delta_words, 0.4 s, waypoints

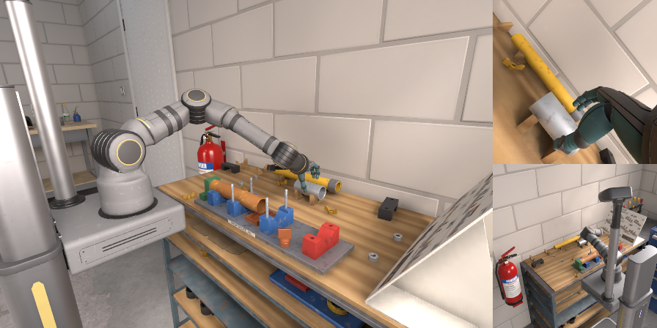R 209 327 856, 28 93 25, 60 -37 71, 63, tips 13 2 104, 17 77 105, 4 77 105. Base. Camera 411, -1 28 96, 100 4 0

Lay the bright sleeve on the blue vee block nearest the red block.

R right 8 down 28 away 7 tipaway 0 open 1t500500500i500500500m500500500
